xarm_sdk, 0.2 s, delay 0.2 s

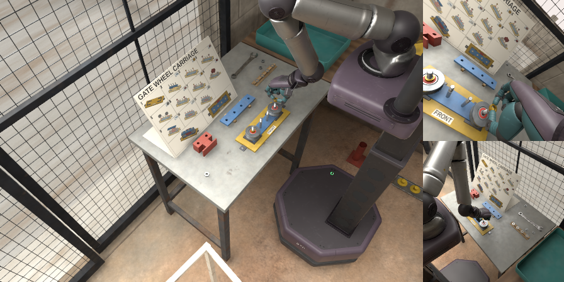R 359 72 893, 0 0 -100, 100 0 0, 5, tips 18 32 106, 18 60 108, 7 45 62, -10 43 56, -22 42 51. Base. Camera -75 898 1883, 42 -42 -81, -76 -65 -6
arm.set_servo_cartesian([359.2, 71.6, 892.8, 179.8, -0.3, 90.2])
arm.set_gripper_position(44)
arm.move_thumb(17.8, 32.5, 106.3)
arm.move_index(18.0, 59.8, 108.2)
arm.move_middle(6.6, 45.2, 62.4)
arm.move_ring(-10.0, 43.0, 55.6)
arm.move_little(-21.7, 41.5, 51.3)
base.move(0.0, 0.0, 0.0)

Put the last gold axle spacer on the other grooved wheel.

arm.set_servo_cartesian([359.2, 69.8, 884.4, 180.0, 0.0, 90.2])
arm.set_gripper_position(0)
arm.move_thumb(17.8, 37.2, 103.6)
arm.move_index(19.2, 53.2, 105.1)
arm.move_middle(6.6, 45.2, 62.3)
arm.move_ring(-10.1, 43.4, 55.4)
arm.move_little(-21.3, 41.5, 51.4)
base.move(0.2, 0.0, 0.0)
